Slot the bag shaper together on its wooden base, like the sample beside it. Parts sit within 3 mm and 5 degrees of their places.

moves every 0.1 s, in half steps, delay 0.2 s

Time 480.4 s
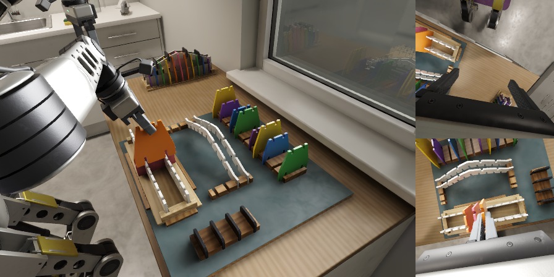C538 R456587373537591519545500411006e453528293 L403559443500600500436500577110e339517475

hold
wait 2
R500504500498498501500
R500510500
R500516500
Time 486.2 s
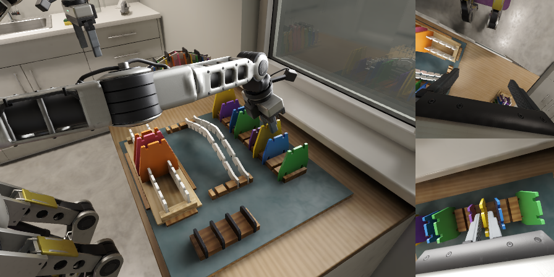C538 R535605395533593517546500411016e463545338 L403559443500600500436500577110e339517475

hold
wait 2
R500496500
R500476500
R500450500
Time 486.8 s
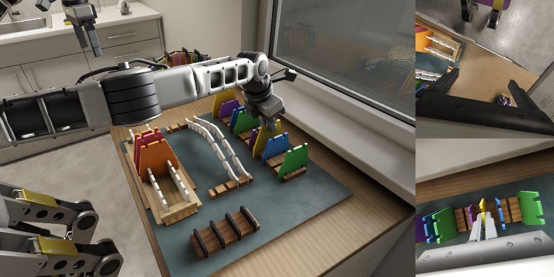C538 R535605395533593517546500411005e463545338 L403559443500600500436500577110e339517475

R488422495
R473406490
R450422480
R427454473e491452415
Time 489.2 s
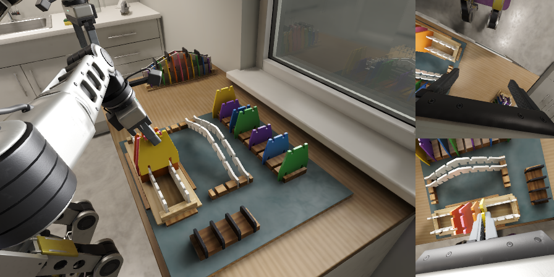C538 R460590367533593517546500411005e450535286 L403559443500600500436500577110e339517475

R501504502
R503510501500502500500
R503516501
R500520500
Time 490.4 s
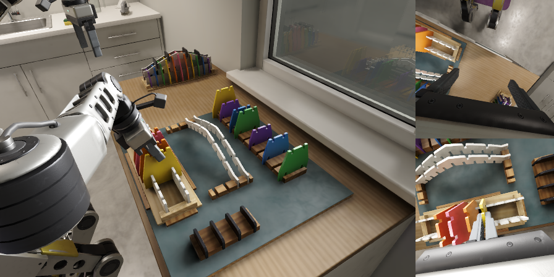C538 R460603367533593517545500411006e452540287 L403559443500600500436500577110e339517475

hold
R500504500498500501510
hold
hold
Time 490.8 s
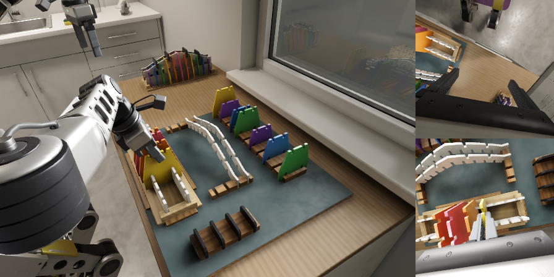C538 R460604367534593517545500411007e452540287 L402559443500600500436500577110e339517475

hold
R500494500
R500474500
R500452500
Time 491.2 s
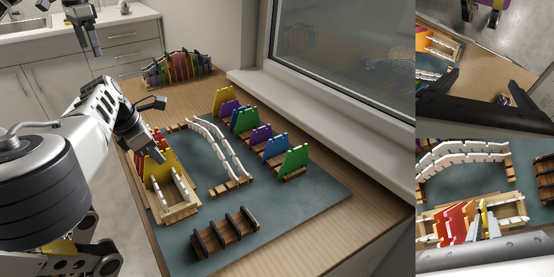C538 R460604367534593516545499411015e453540288 L403559443500600500436500577110e339517475

R502442503
R506444510502500499500
R519464533
R532488556502500496500e522466554
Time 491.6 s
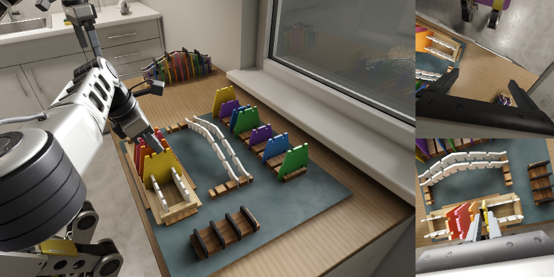C538 R460594367534593517545499411015e452538287 L403559443500600500436500577110e339517475

R545500578503500494500e528462574
R552500590502500492500
R553498596503500494500
R554498598505500493500
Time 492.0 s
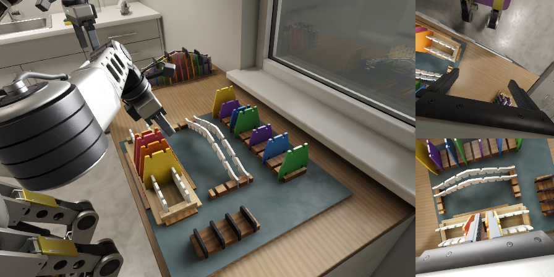C538 R468591380537591518545500411015e456532297 L403559443500600500436500577110e339517475

R554500598505500493500e514488589
R554500598505498493500e508492590
R556498597504498491500
R556498597506500490500
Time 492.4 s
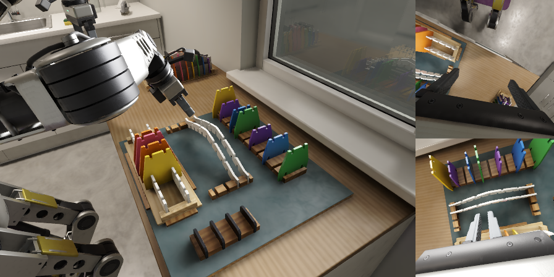C538 R479591401541589520545499411015e460528317 L403559443500600500436500577110e339517475

R556498597507500492500
R556500597505500493500
R554500598504500491500
R554500598504500491500
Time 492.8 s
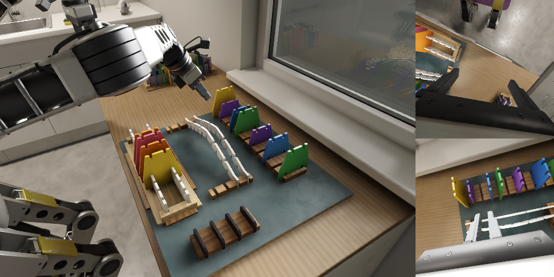C538 R491590422546586523545500411015e460530337 L403559443500600500436500577110e339517475

R553498592505500493500
R550498584505500493500
R538506566503498494500
R525516543501498495500
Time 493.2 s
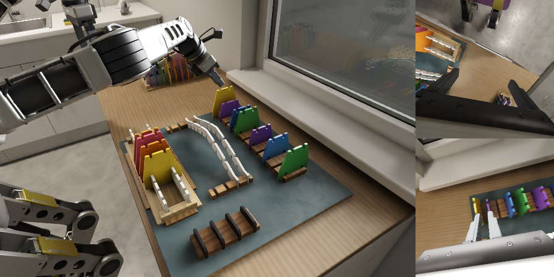C538 R502590443550583525545500411015e455536358 L403559443500600500436500577110e339517475

R515524522502500496500
R506528506
R502520499
R502508499
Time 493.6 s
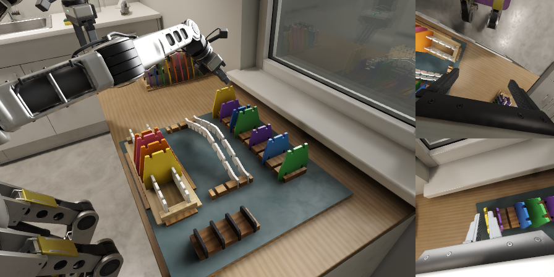C538 R506594451552581527546500411015e448543371 L403559443500600500436500577110e339517475

hold
hold
R500508500
R500518500499500503500
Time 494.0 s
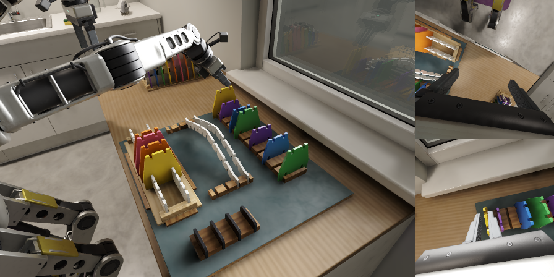C538 R507596451553581527546500411015e449544371 L403559443500600500436500577110e339517475

R500532500
R500542500
R500536500
R500522500
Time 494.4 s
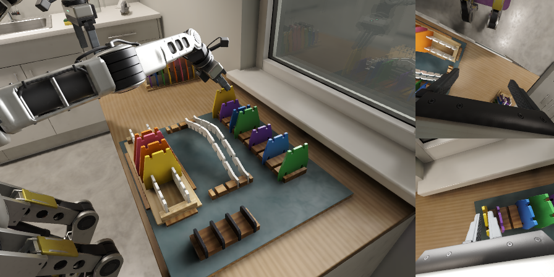C538 R507601451552581527546500411015e448546371 L403559443500600500436500577110e339517475

R500508500
R500504500
hold
R498500501500500500484
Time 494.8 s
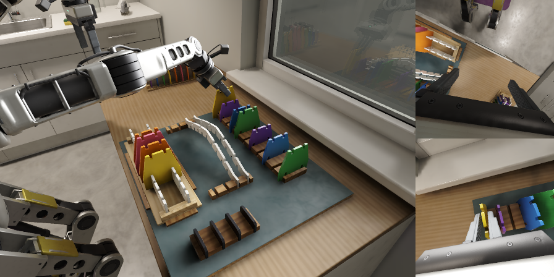C538 R507605451552581527546500411015e448549372 L403559443500600500436500577110e339517475

hold
hold
hold
R500496500
R500474500
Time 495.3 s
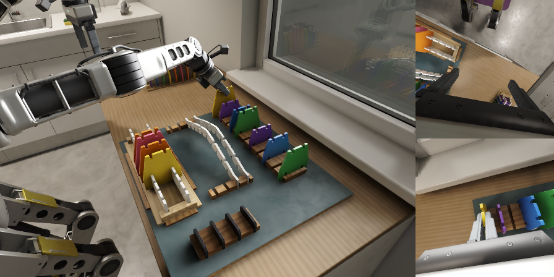C538 R507605451552581527546500411006e448549372 L403559443500600500436500577110e339517475

R499448498
R490420490
R477406476e521428456
R458426459
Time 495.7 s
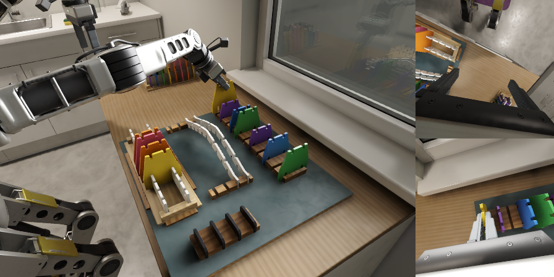C538 R506598451552581527546500411006e448546371 L403559443500600500436500577110e339517475

R442460443
R431486431
R423500426
R420506424
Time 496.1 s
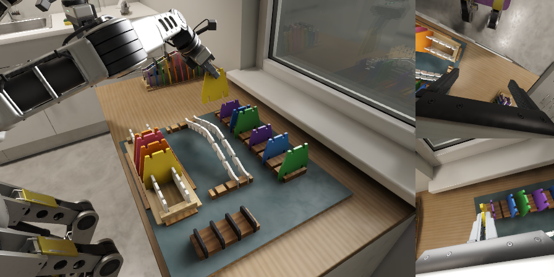C538 R496584441552581527546500411006e454532358 L403559443500600500436500577110e339517475

R420508424e510472432
R421508423
R420508424
R420510424
